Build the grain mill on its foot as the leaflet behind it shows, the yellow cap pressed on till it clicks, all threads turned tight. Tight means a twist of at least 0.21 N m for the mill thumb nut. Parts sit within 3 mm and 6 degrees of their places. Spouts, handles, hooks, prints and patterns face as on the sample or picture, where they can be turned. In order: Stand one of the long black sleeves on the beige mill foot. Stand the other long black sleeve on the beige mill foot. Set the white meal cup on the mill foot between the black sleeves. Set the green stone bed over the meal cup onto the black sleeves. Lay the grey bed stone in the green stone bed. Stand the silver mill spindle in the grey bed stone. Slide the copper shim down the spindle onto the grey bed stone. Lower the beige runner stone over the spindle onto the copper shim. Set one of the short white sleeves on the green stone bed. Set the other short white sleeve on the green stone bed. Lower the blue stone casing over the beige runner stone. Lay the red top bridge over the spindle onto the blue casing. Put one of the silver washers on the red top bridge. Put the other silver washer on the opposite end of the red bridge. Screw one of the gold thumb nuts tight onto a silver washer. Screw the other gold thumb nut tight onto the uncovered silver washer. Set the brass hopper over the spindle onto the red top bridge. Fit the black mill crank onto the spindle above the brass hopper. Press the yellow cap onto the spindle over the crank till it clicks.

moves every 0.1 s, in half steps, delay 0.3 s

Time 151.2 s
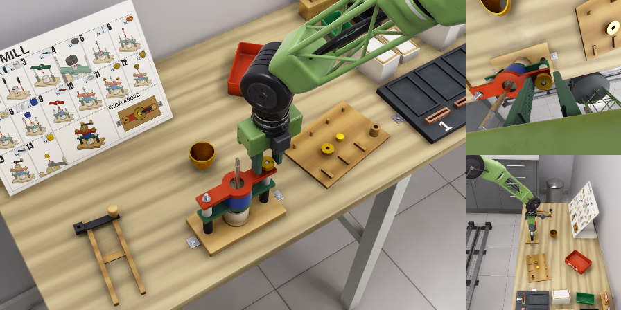C552 R516739431500600500576500566036e587592397

R502500500500418498500
R500500500498418500500
R500500500498418500500
R500500500500418500500
R500500500500416500500
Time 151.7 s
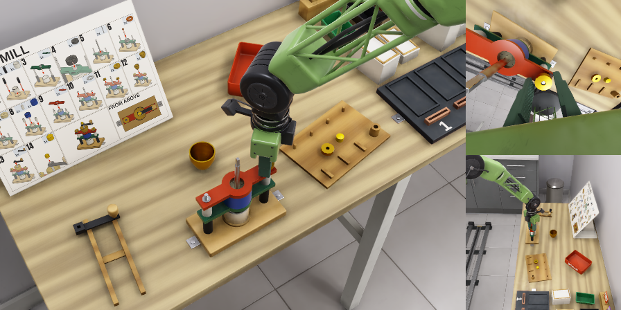C552 R516739431501600500508500600036e587592397

R500500500500418500500
R500500500500420500500
R500500500500420500500
R500500500500420500500
R500500500500420500500
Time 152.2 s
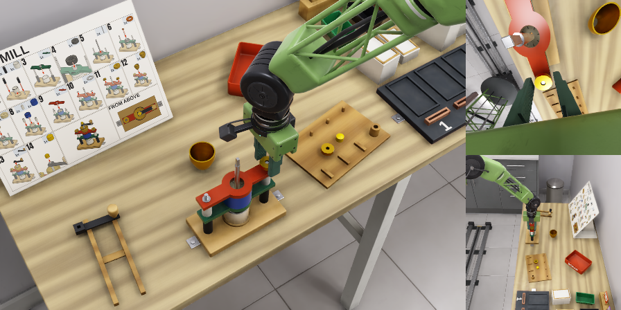C552 R516739431500600500436500576036e587592397

R500500500500420500500
R500500500500420500500
R500500500500420500500
R500500500500422500500
R500500500500422500500
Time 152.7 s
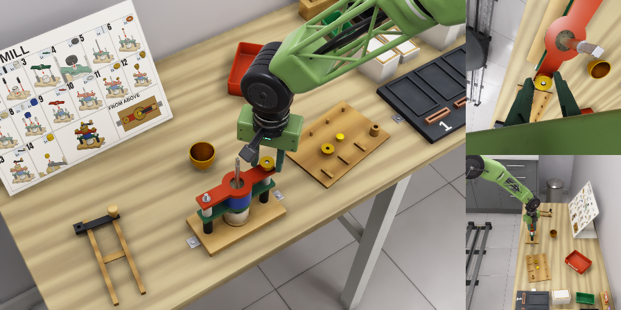C552 R516739432500600500401500511036e587592397

R500500500500430500500
R500502500500446500500
R500502500500468500500
R500500500500486500500
hold
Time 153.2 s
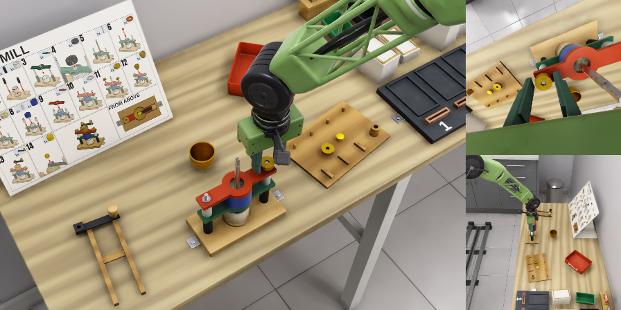C552 R516739431500600500416500445036e587592397

hold
R500502500500502500464
hold
R500500500
hold
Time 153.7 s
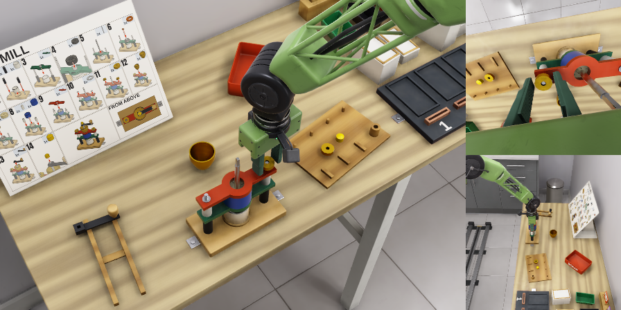C552 R516739431500600500423500437036e587592397

hold
hold
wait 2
R500498500500532500500
R500498500500566500500
R500498500500580500500
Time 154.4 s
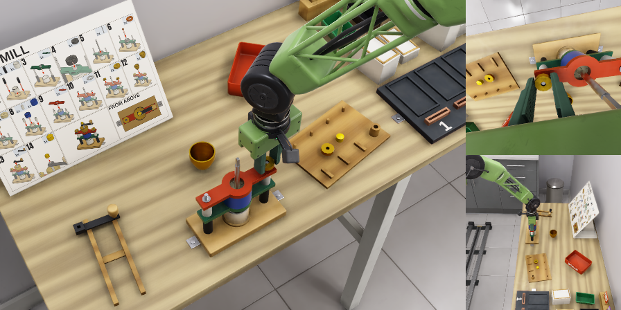C552 R516739431500600500422500437027e587592397

R500498500500580500500
R500498500500580500500
R500498500500580500500
R500498500500580500500
R500498500500580500500
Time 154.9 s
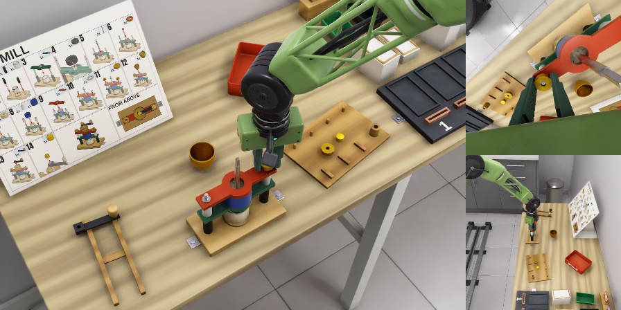C552 R516739431500600500400500494026e587592397

R500498500500580500500
R500498500500580500500
R500498500500580500500
R500498500500580500500
R500498500500580500500
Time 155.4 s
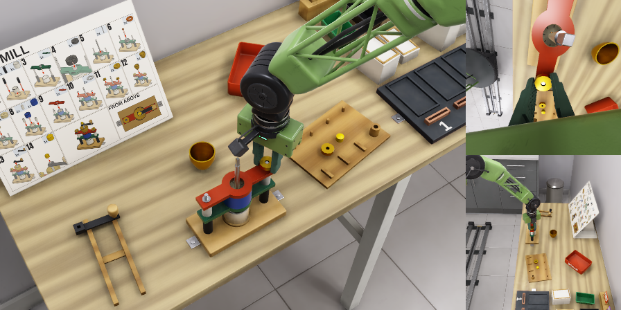C552 R516740431500600500423500564026e587592397

R500498500502580500500
R500498500502582500500
R500498500500584500500
R500498500500582500500
R500498500502582500500
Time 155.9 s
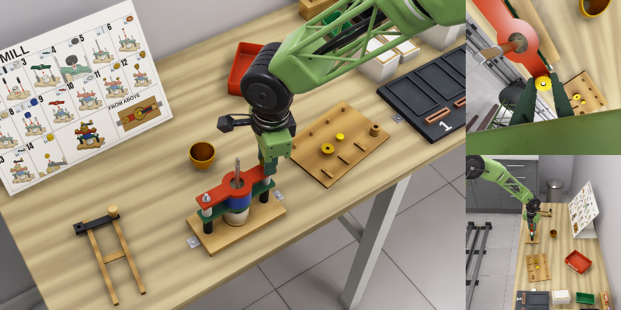C552 R516740431500600500488500599026e587592397

R500498500502584500500
R500498500500584500500
R500498500500582500500
R500498500502582500500
R500498500502584500500
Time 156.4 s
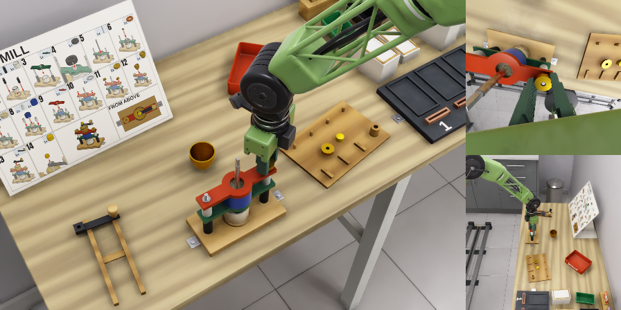C552 R516740431500600500562500579026e587592397

R500498500500584500500
R500498500500584500500
R500498500500582500500
R500498500500582500500
R500498500500584500500
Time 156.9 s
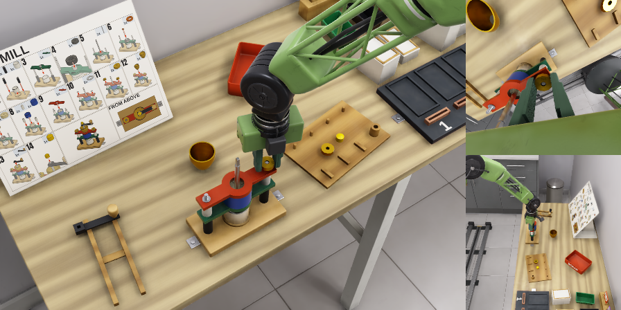C552 R516740431500600500599500512026e587592397

R500498500500584500500
R500498500500584500500
R500498500500582500500
R500498500500580500500
R500498500500580500500
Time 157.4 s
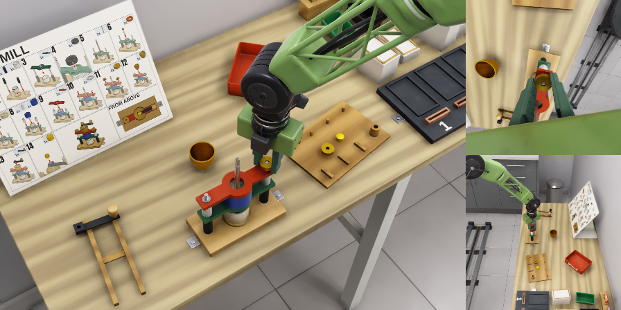C552 R516740431500600500579500438026e587592397

R500496500500580500500
R500496500500580500500
R500496500500574500500
R500496500500556500500
R500496500500536500500
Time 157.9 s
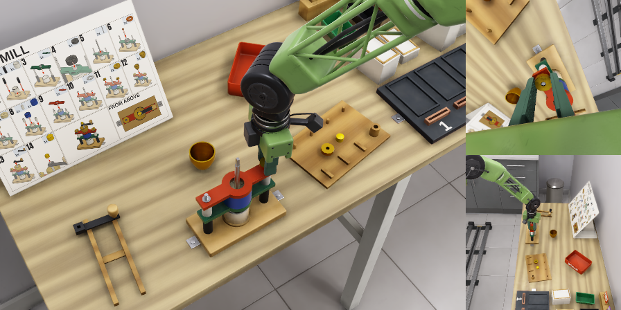C552 R516740431500600500515500401026e587592397

R500496500500518500500
hold
hold
hold
hold
